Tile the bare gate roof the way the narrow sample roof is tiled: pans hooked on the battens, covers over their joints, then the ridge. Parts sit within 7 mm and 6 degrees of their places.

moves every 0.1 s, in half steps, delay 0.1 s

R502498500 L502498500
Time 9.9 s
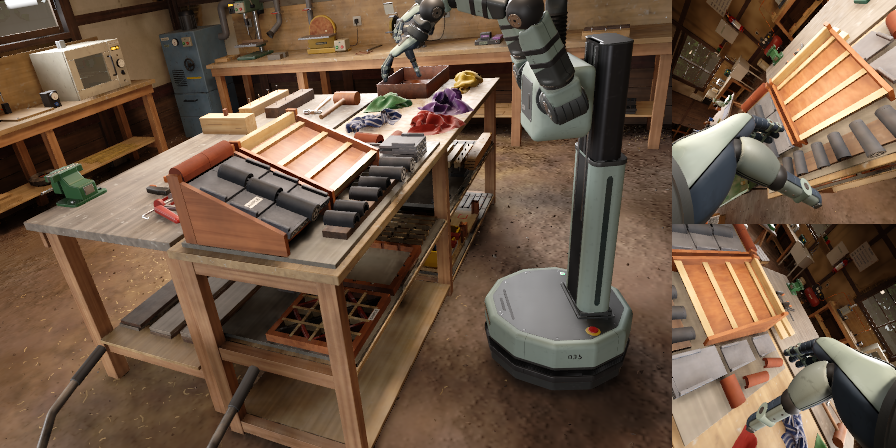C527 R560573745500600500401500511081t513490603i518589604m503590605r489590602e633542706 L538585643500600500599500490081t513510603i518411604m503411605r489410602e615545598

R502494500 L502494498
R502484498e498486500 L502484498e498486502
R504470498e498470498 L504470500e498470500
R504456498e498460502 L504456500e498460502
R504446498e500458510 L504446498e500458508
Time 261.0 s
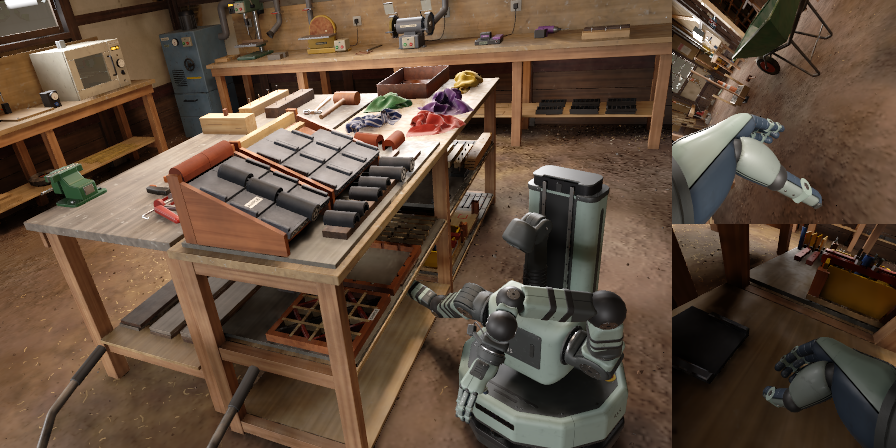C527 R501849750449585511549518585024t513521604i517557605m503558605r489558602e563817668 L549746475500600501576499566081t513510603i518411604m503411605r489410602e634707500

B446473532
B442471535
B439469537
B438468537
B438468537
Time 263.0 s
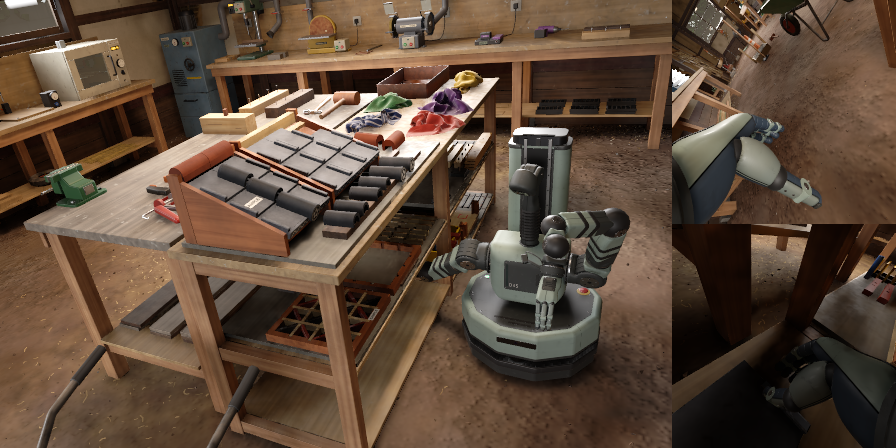C527 R473849787448585493516518597024t513521604i517557605m503558605r489558602e560817732 L615746546500600501548499588081t513510603i518411604m503411605r489410602e685707599

hold
R502508500500498500500
R504518500500496500500
R504530500500496500500
R502538500500496500500
R500536500
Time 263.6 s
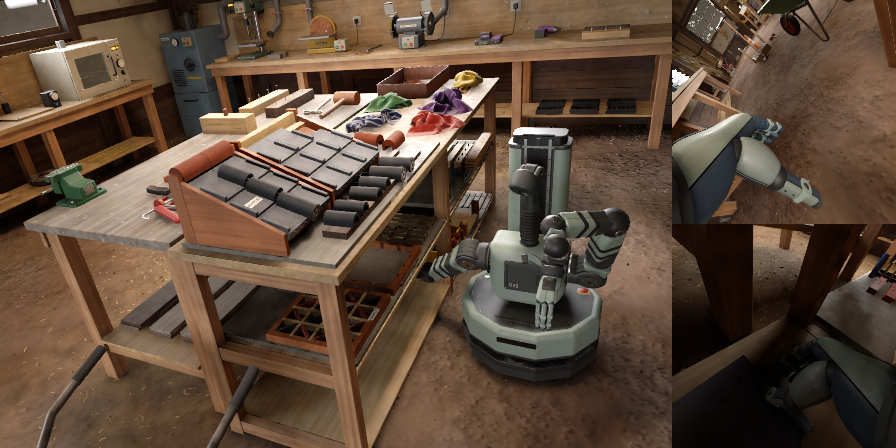C527 R474854787448585491513518597024t513521604i517557605m503558605r489558602e561818732 L615746546500600501548499588081t513510603i518411604m503411605r489410602e685707599

R500528500
R500518500
R502512500
hold
hold
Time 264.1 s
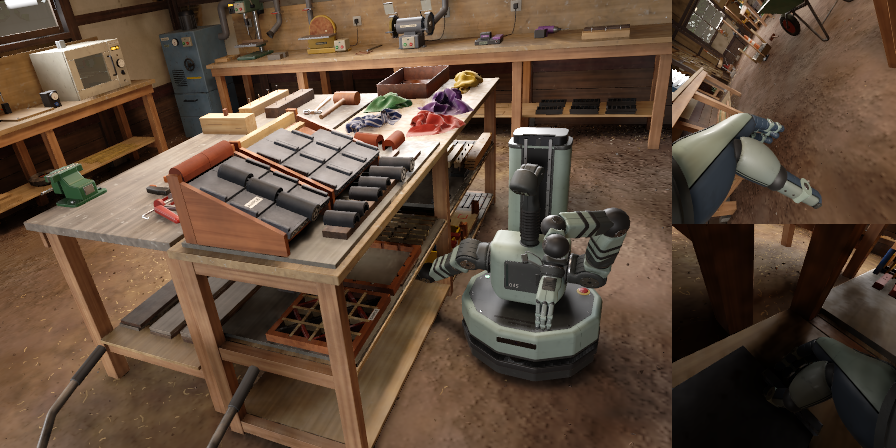C527 R474860787448585491513518598024t513521604i517557605m503558605r490557601e561818731 L615746546500600501548499588081t513510603i518411604m503411605r489410602e685707599

R500506498t500501500i500498500m500499500r500500501
Rt500504500i500495500m500496500r500497501
Ri500495500
Rt500504500i500494500m500496500r499496501
Rt500505500i500494500m500496500r499496500
R502506500i500494500m500496500r500495500
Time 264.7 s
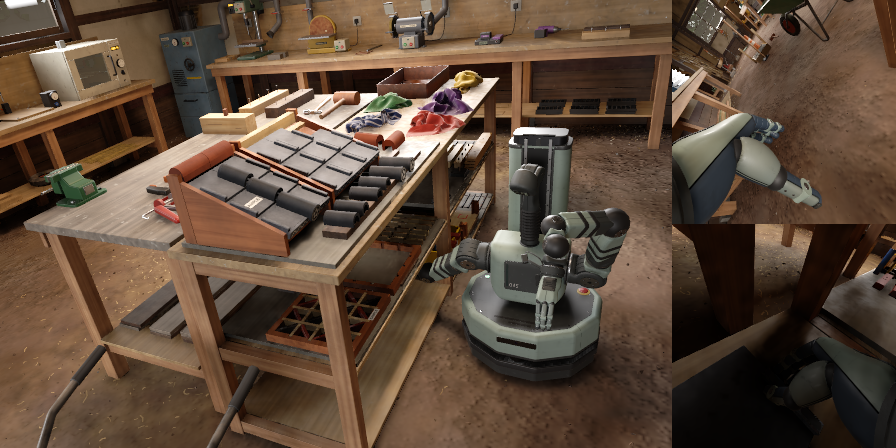C527 R474860787448585491512518598017t513523605i517551606m503553605r490553602e561818731 L615746546500600501548499588081t513510603i518411604m503411605r489410602e685707599

Rt499500500i500494500m500496501r500495500
Ri500497500m500496501r500495500
Ri500499499m500495500r500495500
Rm500494500r500495500
Rm500494499r500496500
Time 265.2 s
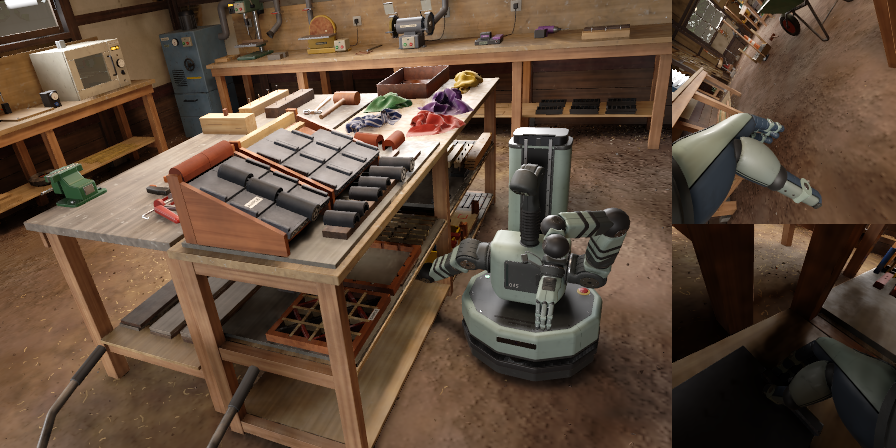C527 R474860787448585491513518598012t514523605i517548606m503547606r489546602e561818731 L615746546500600501548499588081t513510603i518411604m503411605r489410602e685707599

Rt500516496i500489497m500497498r500495500
Rt502531487i499481492m500493495
Rt504541478i498475487m501490493
Rt504539478r502493496
Rt504539478i498475487m501489494r502492496
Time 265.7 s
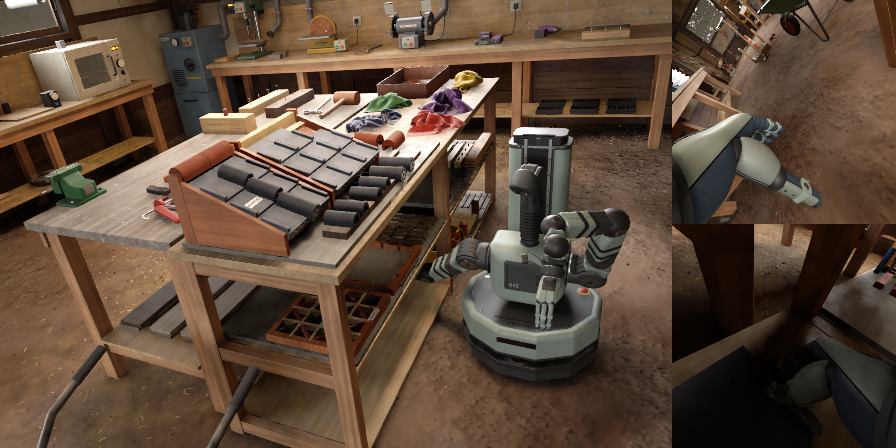C527 R474860787448585491513518598007t515526604i518545605m504544605r489542603e561818731 L615746546500600501548499588081t513510603i518411604m503411605r489410602e685707599

hold
Rr501494497
hold
R502502500
R502492500
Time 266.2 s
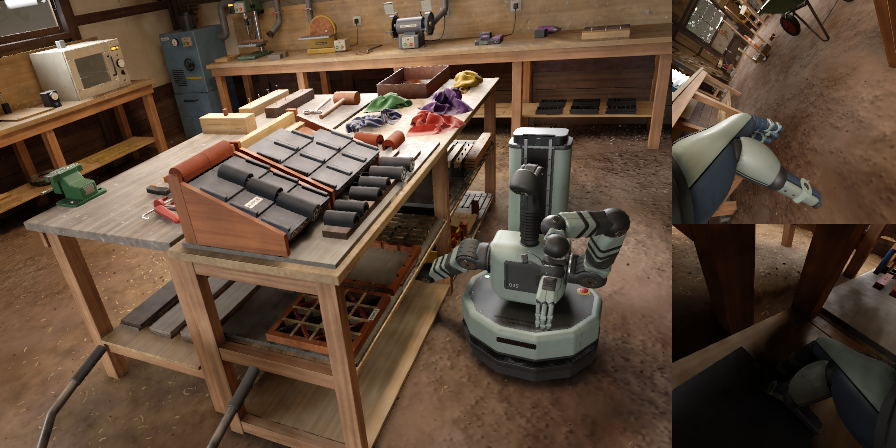C527 R473860787448585491512518598006t515525604i518545606m505544604r490541602e561818731 L615746546500600501548499588081t513510603i518411604m503411605r489410602e685707599

R502478500
R502456500
R500440500
R500444502
R500458500
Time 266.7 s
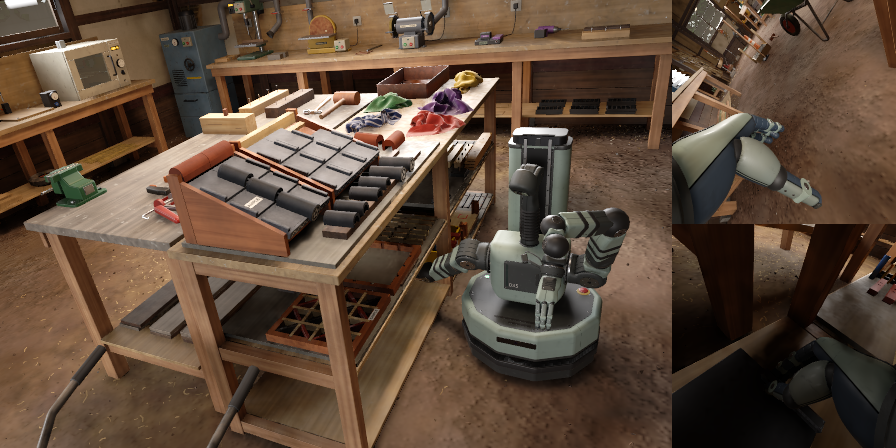C527 R474852787449585492513517598007t515525604i518545606m505544605r490541602e561818732 L615746546500600501548499588081t513510603i518411604m503411605r489410602e685707599

R502476500
hold
hold
hold
B502501499
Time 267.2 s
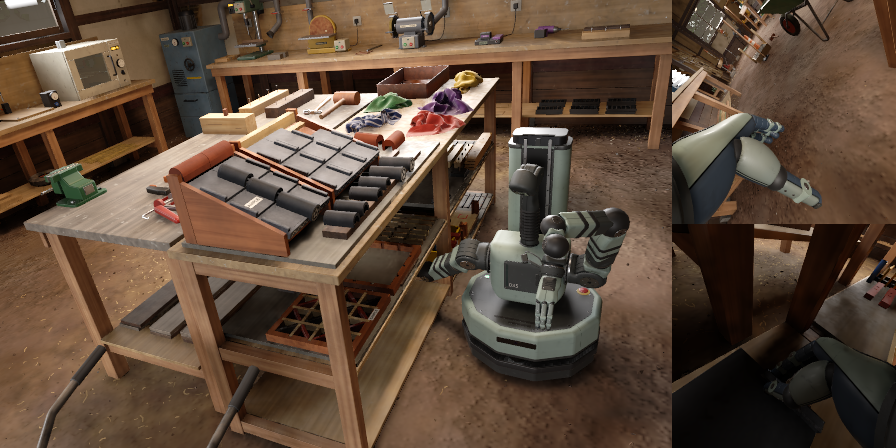C527 R474848787449585492513517598007t515525604i518545606m505544605r490541602e561817732 L615746546500600501548499588081t513510603i518411604m503411605r489410602e685707599

B508504496
Rm499490495 B516508491
B525512485
B533516481
B541519477
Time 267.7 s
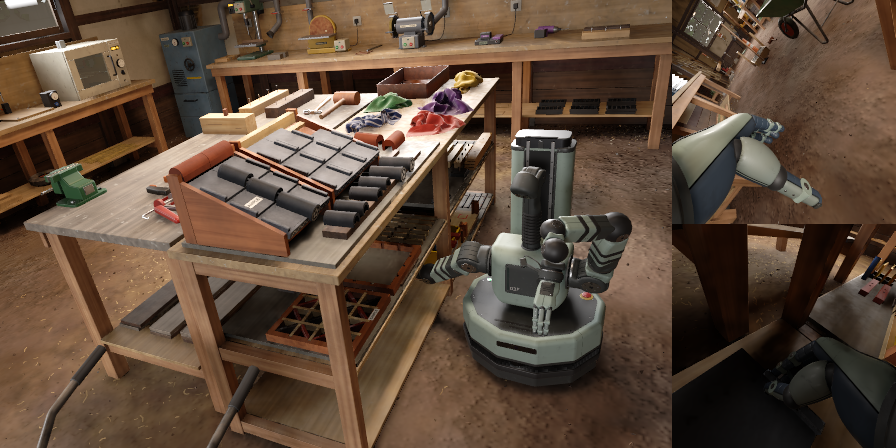C527 R477848784448585493516517597006t514525604i518545606m501543604r490541602e562817728 L610746539500600500551500586081t513510603i518411604m503411605r489410602e683707591

Rm503492496 B547522473
B553524470
R500496500 B557527468
B560528466
B563529464
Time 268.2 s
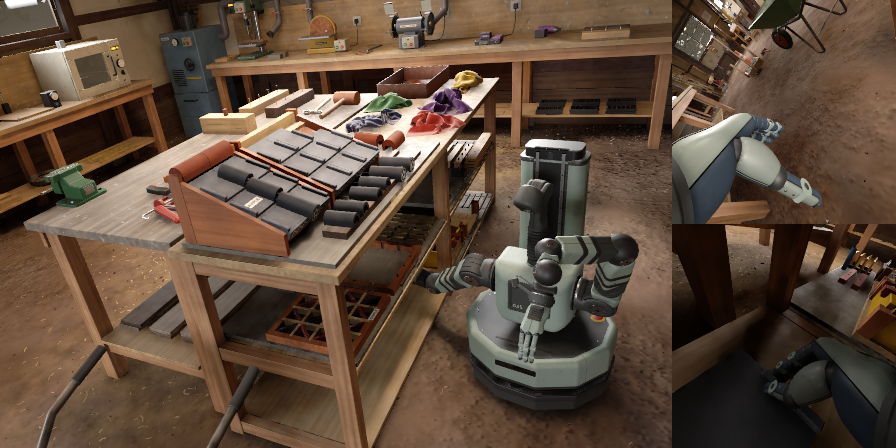C527 R487848772448585499526517595007t514525604i518545606m504544605r490541602e565817708 L593746514500600500560500580081t513510603i518411604m503411605r489410602e672707560

B564529464
B564529464
R500496500498500502500 B561528465
B559527466
B555525469
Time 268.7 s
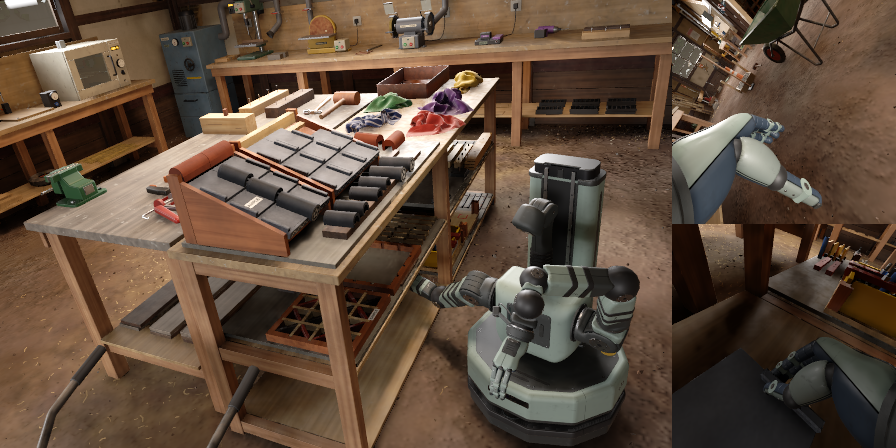C527 R498848756448585506539518590007t514525604i518545606m504544605r490541602e566817682 L568746486500600501570499571081t513510603i518411604m503411605r489410602e652707521

B550523472
B544521475
B536518479
B529514483
B521510487
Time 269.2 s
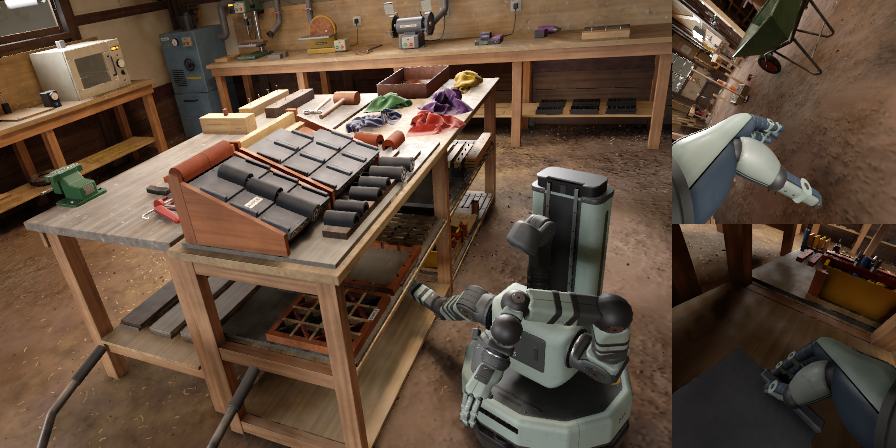C527 R504848744449585510547518586006t514525604i518545606m504544605r490541602e564817663 L548746468500600501576499564081t513510603i518411604m503411605r489410602e634707494

B512506493
hold
hold
hold
hold
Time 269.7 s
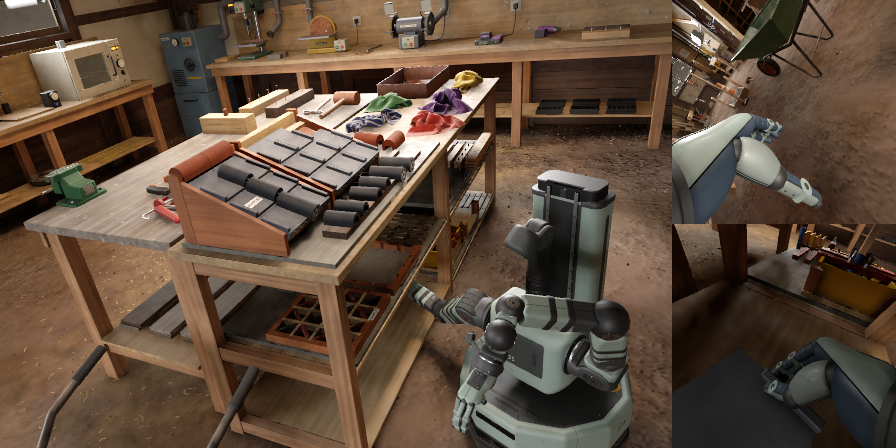C527 R505848742449585511549518585007t514525604i518545606m504544605r490541602e564817658 L544746466500600500578500563081t513510603i518411604m503411605r489410602e629707488

R512494498498498502500
R528492497
R552488496496496502500 L502498500
R574484494494494502500
R594482493494492500500
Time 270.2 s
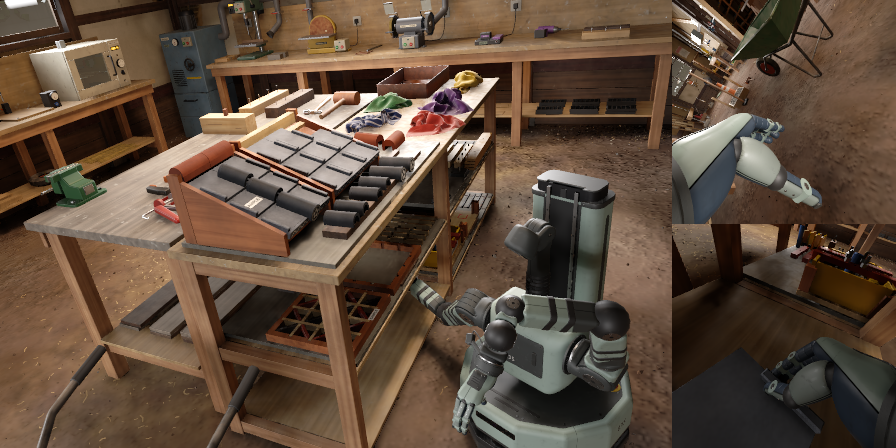C527 R512847741448585509547520586006t514525604i518545606m504544605r490541602e567819657 L544746465500600500578499563081t513510603i518411604m503411605r489410602e629707488

R602480493496492500500
R606480493496492502500
R606480493496494502500
R606482493496494500500
R604480495496494500500
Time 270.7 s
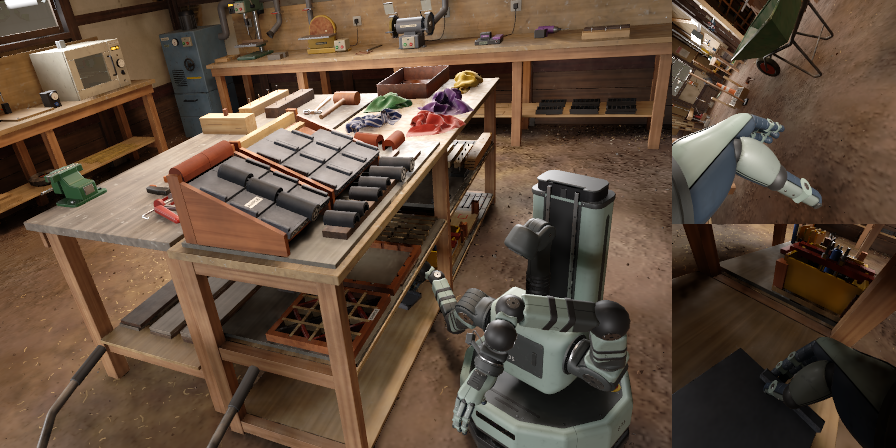C527 R540842739448585503541522589007t514525604i518545606m504544605r490541602e573826651 L544746465500600500578499563081t513510603i518411604m503411605r489410602e629707488

R604480495496496502500
R604478493498496502500
R604480493498496500500
R604478495498496500500
R606478495498496500500
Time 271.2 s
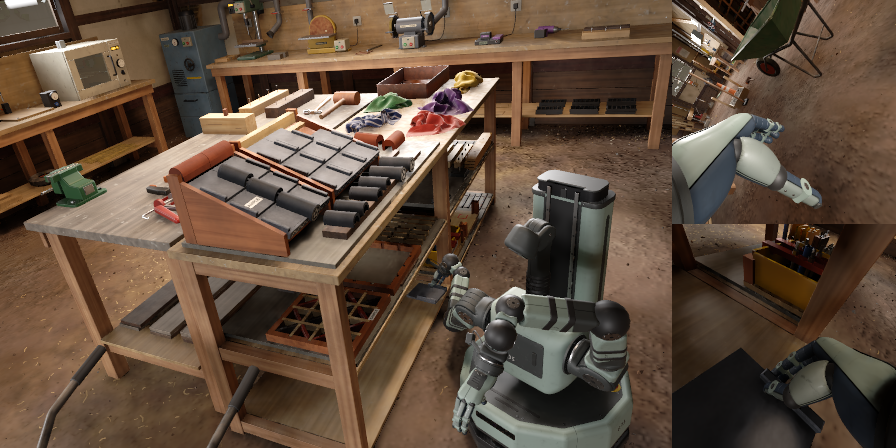C527 R568838738448585499537523590007t514525604i518545606m504544605r490541602e572825653 L544746465500600500578500563081t513510603i518411604m503411605r489410602e629707488

R606478495
R604478497500498500500t504540477r501493496
R604476497500496500500
R606476497
R604478497500498500500
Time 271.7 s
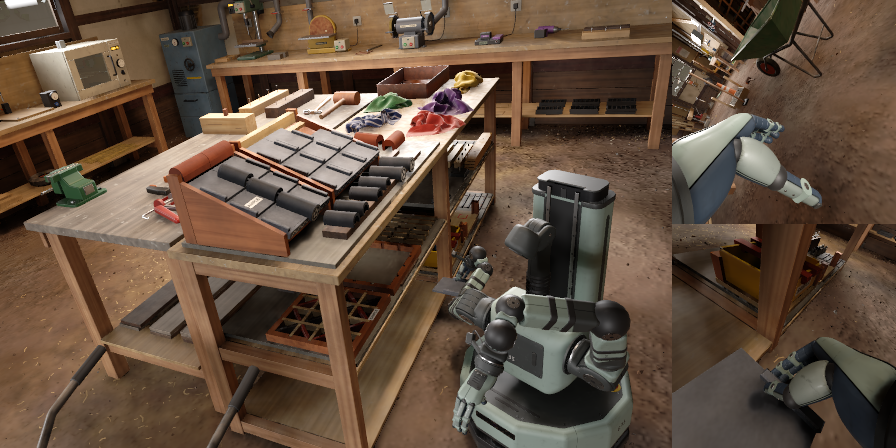C527 R596832737449586497533523592006t514525604i518545606m504544605r490541602e579817660 L544746465500600500578500563081t513510603i518411604m503411605r489410602e629707488

R596478497502500500500
R584480498502500498500
R562484500502500498500
R538488499502500500500
R516492500
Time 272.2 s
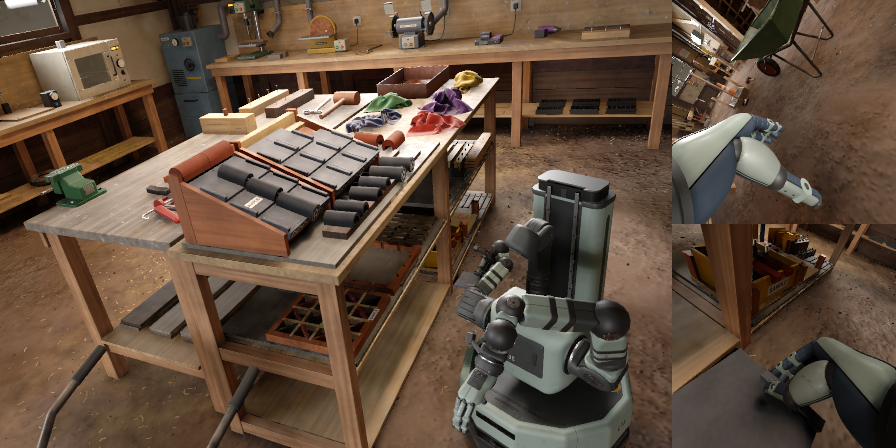C527 R617828737449586499533520592006t514525604i518545606m504544605r490541602e593810663 L544746465500600500578500563081t513510603i518411604m503411605r489410602e629707488

R506496500
hold
hold
hold
R500492498 L500496498
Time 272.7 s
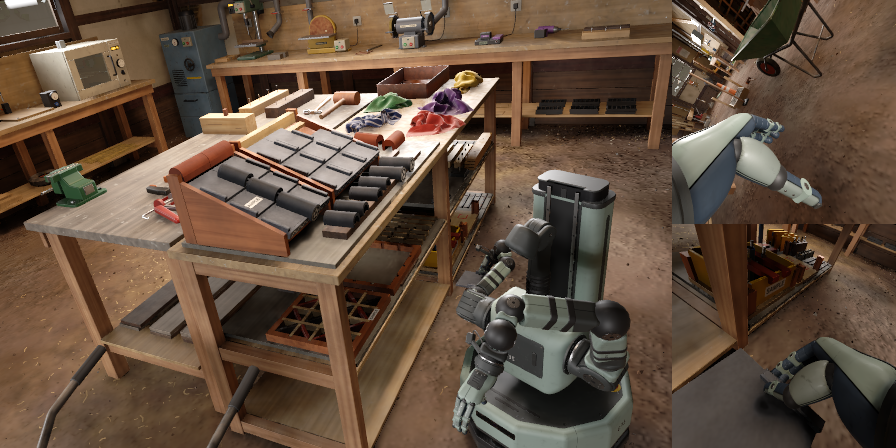C527 R618828737449586499533520592006t514525604i518545606m504544605r490541602e595809663 L544746466500600500578500563081t513510603i518411604m503411605r489410602e629707488

R500486498e496490500 L500490498e500490500
R500478500e498480500 L500482500e500480498
R500470500e500472500 L502474500e502472498
R500464500e502466500 L502468498e500466500
R500456500e502460500 L500460498e500460502
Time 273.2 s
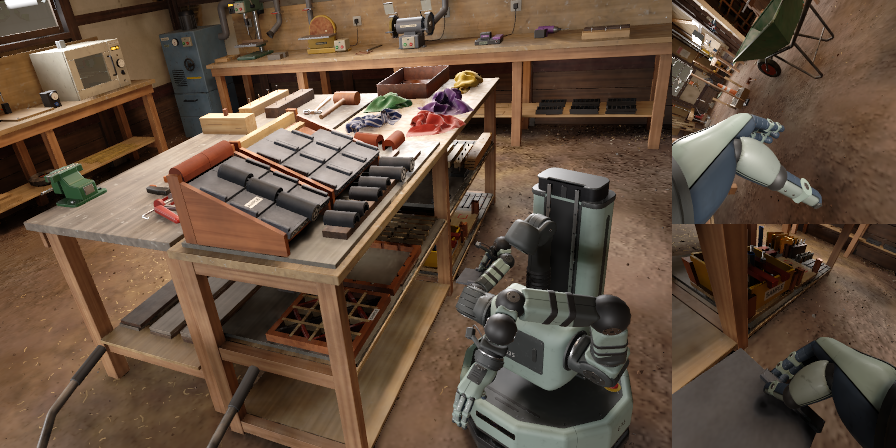C527 R618823737450586499533520592006t514525604i518545606m504544605r490541602e594806663 L544741466500600500578500563081t513510603i518411604m503411605r489410602e629703488

R500450500e502454502 L500454498e498456504
R502444498e500450504 L500448498e498456506
R500448498e500454502 L500454498e498458502
R500452500e502456502 L500456500e500458500
R500456500e502456500 L502460500e500458500
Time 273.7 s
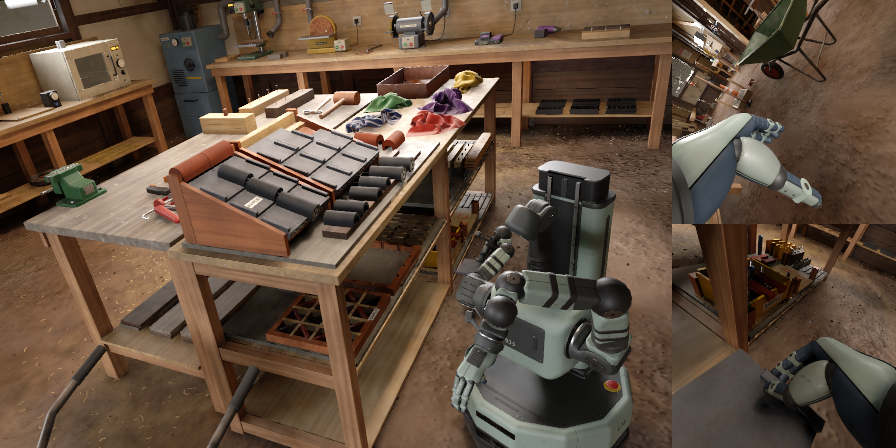C527 R618811737449586499533520592006t514525604i518545606m504544605r490541602e594794664 L544728465500600500578500563081t513510603i518411604m503411605r489410602e629692489

R502454500e502456500 L500458498e500458500
R502454500e502456500 L500458498e500458500
R500454500e502456500 L500458498e500458500
R500456498e502456500 L502460500e500458500
R500454498e502456500 L500458498e500458500
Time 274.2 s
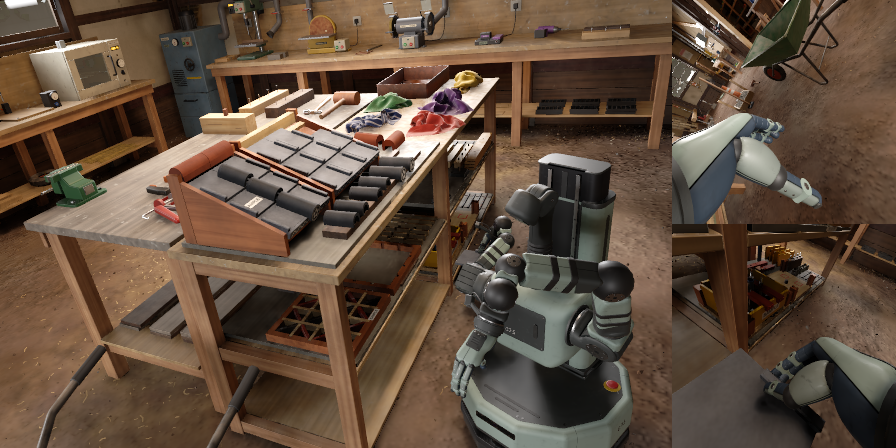C527 R618799737450586499533520592006t514525604i518545606m504544605r490541602e594783664 L544717466500600500578500563081t513510603i518411604m503411605r489410602e629681489

R500454500e502456500 L500460498e500458500
R500452500e502456500 L500458498e500458500
R502454498e502456500 L502458498e500458500
R502456498e502458500 L502460498e500458500
R500458500e502458500 L500462498e500460500
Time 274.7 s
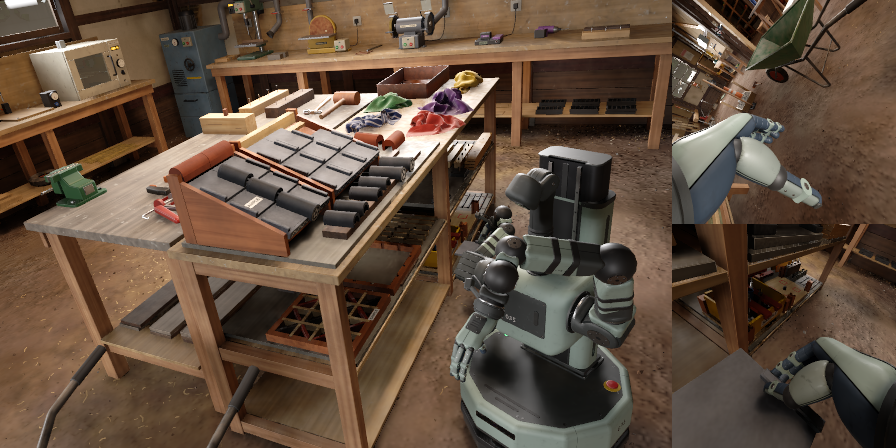C527 R618788737449586499533520592006t514525604i518545606m504544605r490541602e594771664 L544705466500600500578500563081t513510603i518411604m503411605r489410602e629669489

R500456500e502458500 L500458498e500460502
R500454498e502458500 L500458498e500460500
R500456498e502458500 L500460498e500460500
R500458500e502458500 L500464498e500460498
R502456500e502458500 L502460500e500458500
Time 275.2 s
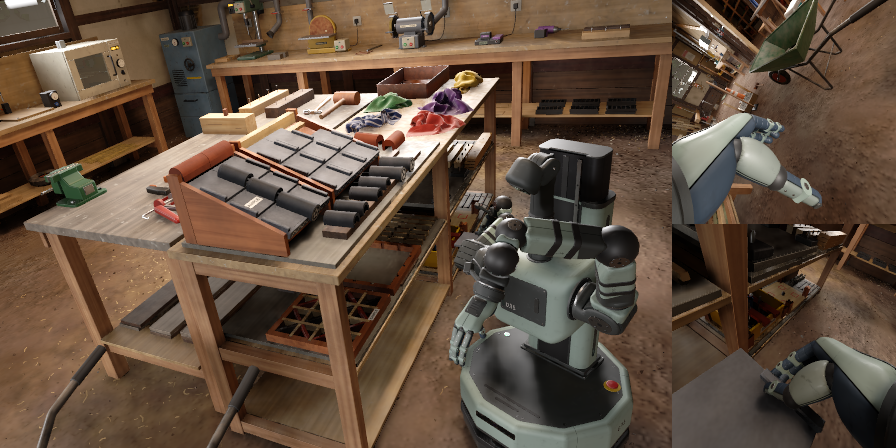C527 R618777737449586499533520592006t514525604i518545606m504544605r490541602e594760664 L544694465500600500578500563081t513510603i518411604m503411605r489410602e629658489

R502452498e502456500 L502458500e500458500
R500456498e502458500 L500460498e500458500
R500456500e502458500 L500460498e500458500
R500454500e502456500 L500458498e500458500
R502454498e502456500 L502458498e500458500
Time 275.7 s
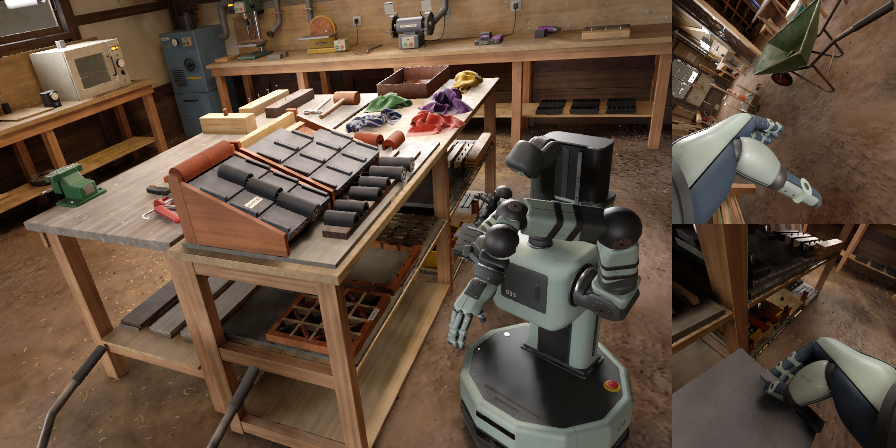C527 R618766737450586499533520592006t514525604i518545606m504544605r490541602e594749664 L544683466500600500578500563081t513510603i518411604m503411605r489410602e629647489

R502456498e502458500 L502460498e500458500
R500456498e502458500 L500460498e500458500
R500452500e502456502 L500456498e498458502
R500454500e502456500 L500460498e500460500
R500456498e502456500 L502460498e500458500
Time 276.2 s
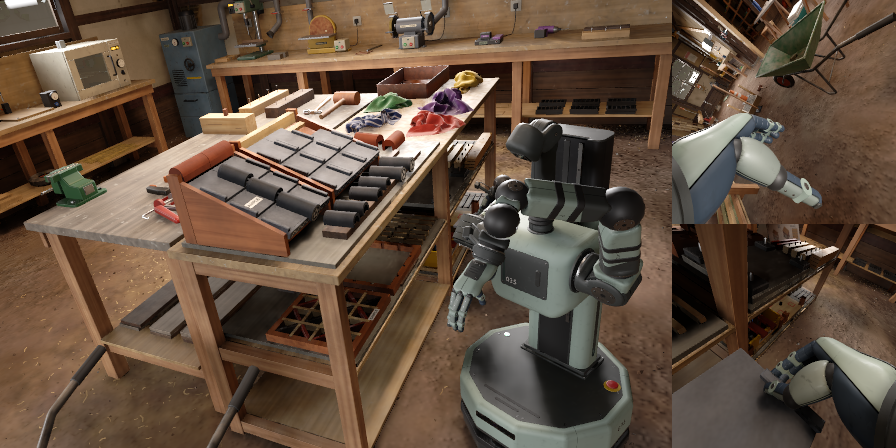C527 R618754737449586499533520592006t514525604i518545606m504544605r490541602e594738664 L544672466500600500578500563081t513510603i518411604m503411605r489410602e629636489

R502460498e502460498 L502464498e500460498
R502466498e504464498 L500468498e502462494
R500472498e504468496 L500476498e502468494
R500480498e502480498 L500486498e500480496
Re502492500 L500494498e500492500
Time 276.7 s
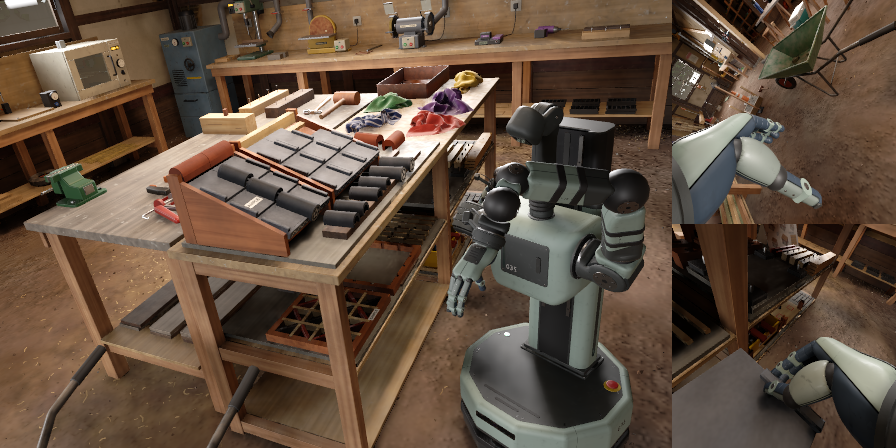C527 R618746737449586499533520592006t514525604i518545606m504544605r490541602e594728663 L544664466500600500578500563081t513510603i518411604m503411605r489410602e629625488

hold
L502498498
hold
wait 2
R502492500 L500496498
R502486500e502490500 L500492498e500492500
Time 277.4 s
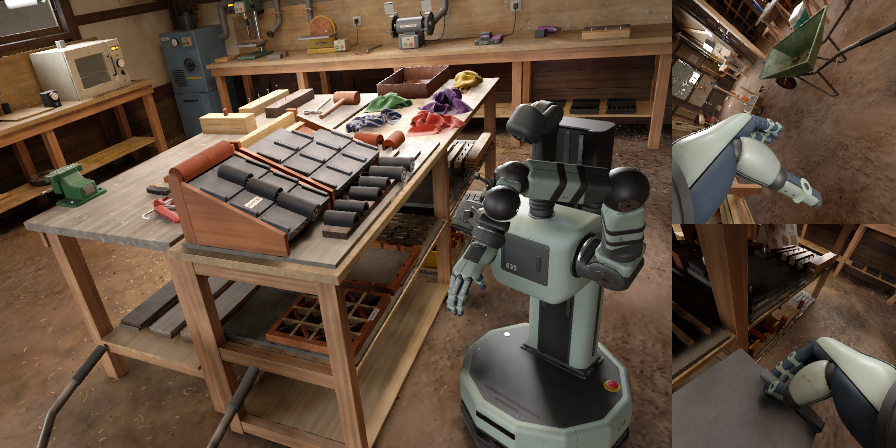C527 R618746737449586499533520592006t514525604i518545606m504544605r490541602e594727663 L544663466500600500578500563081t513510603i518411604m503411605r489410602e629624488

R500480498e500482500 L502484498e500482498
R500472498e500474500 L502476498e500474498
R502466498e502466500 L500470498e500468500
R502458498i498477487m500492496r500494497e502458500 L500462498e500460500
R500450498e502454502 L500454498e500456502
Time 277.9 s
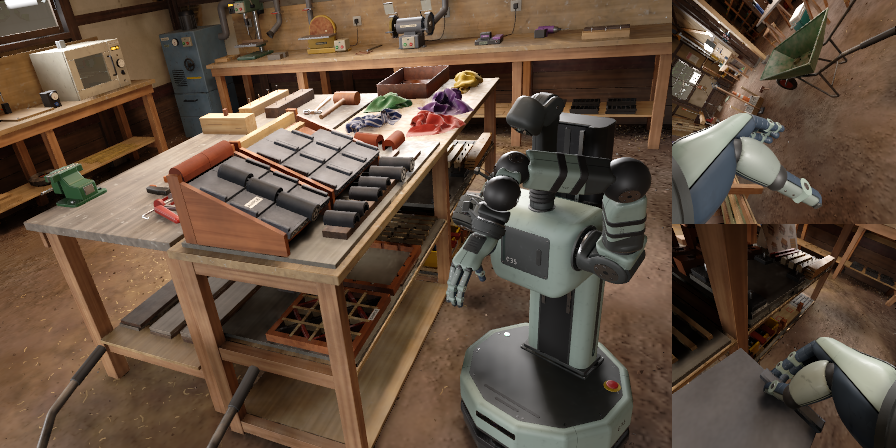C527 R618739737449586499533520592006t514525604i518545606m504544605r490541602e594722663 L544657466500600500578500563081t513510603i518411604m503411605r489410602e629619488

R500444500e502452504 L502448498e498456506
R500444500e502452504 L502450498e498458506
R502452498e502456502 L500456498e498458502
R502452498e502456500 L500456498e500458502
R500452498e502456500 L500458498e500458502
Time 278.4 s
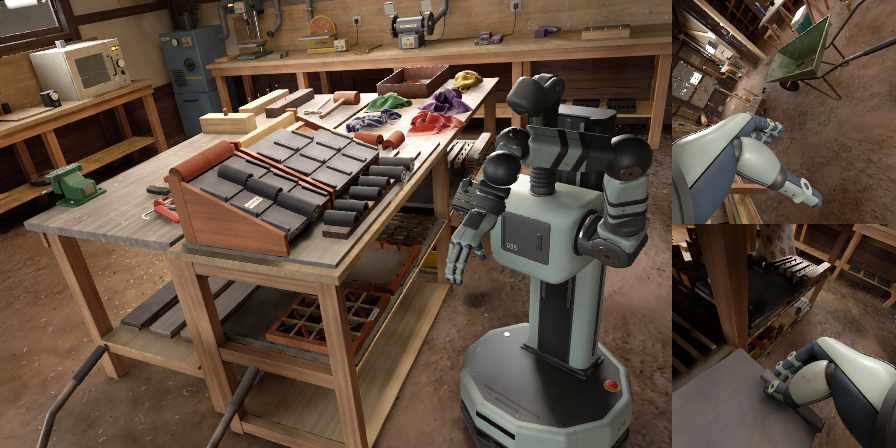C527 R618727737449586499533520592006t514525604i518545606m505544605r489541602e594710664 L544644466500600500578500563081t513510603i518411604m503411605r489410602e629608489

R500456500e502458500 L500460498e500458500
R500458498e502458500 L502460496e500458498
R502454498e502456500 L502458496e500458500
R502454498e502456500 L500458498e500458500
R500452498e502456500 L500458498e500458500
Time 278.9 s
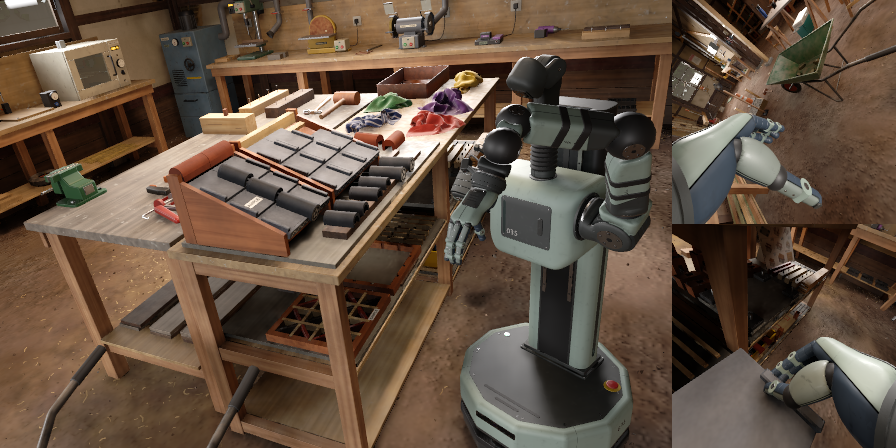C527 R618715737449586499533520592006t514525604i518545606m505544605r489541602e594699664 L544633466500600500578500563081t513510603i518411604m503411605r489410602e629596489

R500454498e502456500 L500460498e500458500
R500456500e502458500 L502462498e500460500
R502458498e502460500 L502460498e500460500
R502454498m499492496r502493497e502458500 L502456498e500460502
R502454498e502456502 L500458498e498458502
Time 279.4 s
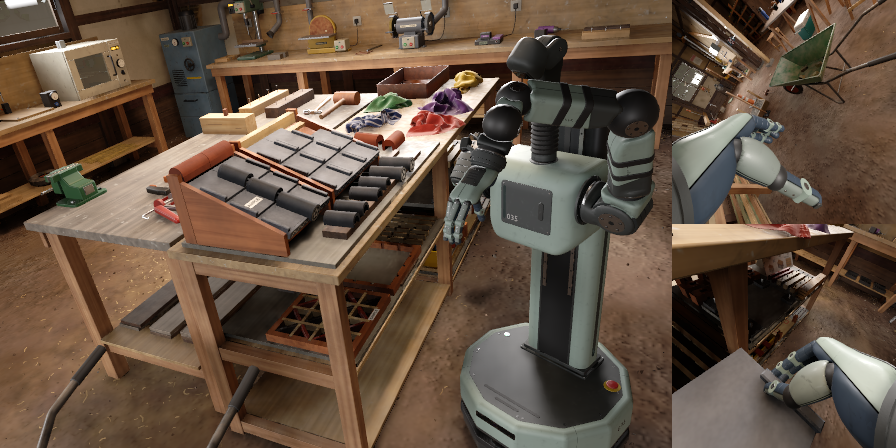C527 R618704737450586499533520592007t514525604i518545606m505544605r489541602e594688664 L544622466500600500578500563081t513510603i518411604m503411605r489410602e629585489

R500456500e502456500 L500460496e500458500
R500456498m501493497r502492496e502456500 L500460496e500458500
R500454498e502456500 L502460498e500458498
R502452498e502456500 L502458498e500458500
R502456498e502458500 L502460498e500458500
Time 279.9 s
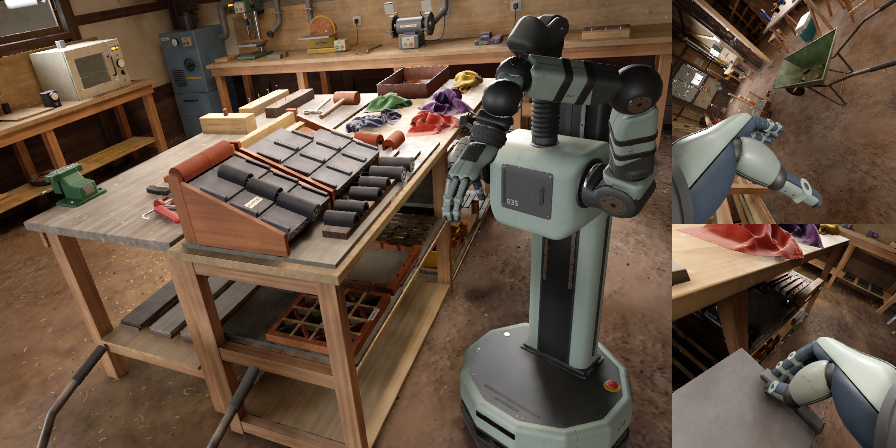C527 R618693737449586499533520592006t514525604i518545606m504544605r488541602e594676664 L544610466500600500578500563081t513510603i518411604m503411605r489410602e629574489

R500456498e502458500 L500458498e500458500
R500456498e502456500 L500458498e500458500
R502452498e502454502 L500456496e498458502
R502454498e502456502 L502458496e500458500
R500454498e502456500 L502460498e500458500
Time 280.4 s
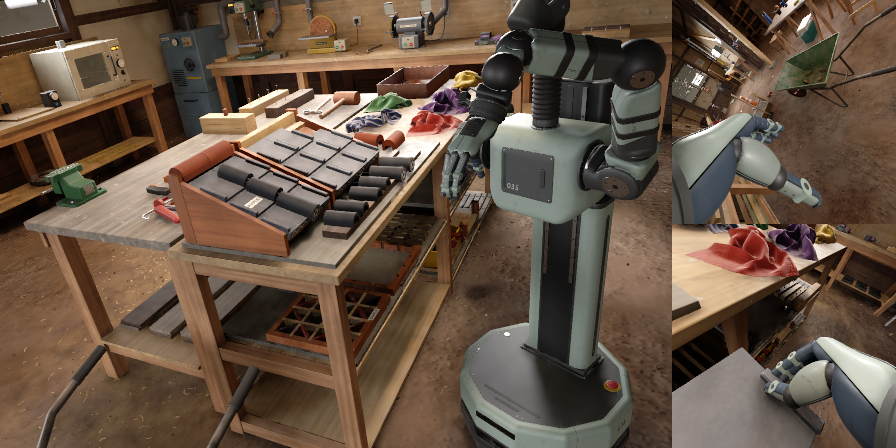C527 R618682737449586499533520592006t514525604i518545606m504544605r488540602e594665664 L544599466500600500578500563081t513510603i518411604m503411605r489410602e629563489

R500454498e502456500 L500460498e500458500
R502454498e502456500 L500458498e500458500
R502454498e502456500 L502458496e500458500
R502454498e502458500 L502460496e500458500
R500458498e502458500 L502462498e500458498
